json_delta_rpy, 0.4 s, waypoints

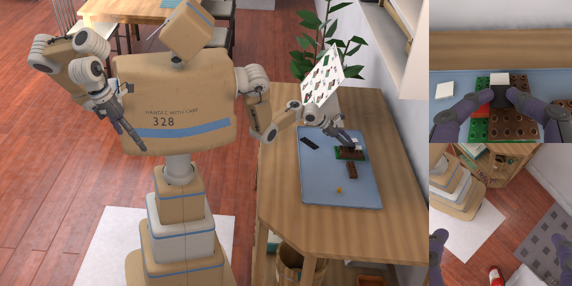R 370 -194 1286, 2 40 -92, 91 36 18, 126, tips 0 -74 146, 0 74 147. L -58 778 848, 26 77 -59, 95 -31 1, 15, tips 0 15 146, 0 -16 146. Base. Camera 1528 -253 2058, -80 21 -57, 24 97 2

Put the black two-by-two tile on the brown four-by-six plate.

{"right": {"position": {"x": 0.3, "y": 0.2, "z": -0.1}, "rotation": {"roll": 0.1, "pitch": -0.1, "yaw": 0.0}}, "left": {"position": {"x": -4.2, "y": -1.2, "z": -1.7}, "rotation": {"roll": 0.1, "pitch": 0.6, "yaw": 0.9}, "grip": 0.00, "thumb": {"thumb_x": 0.0, "thumb_y": -7.0, "thumb_z": -3.0}, "index": {"index_x": 0.0, "index_y": 11.0, "index_z": -4.0}}}
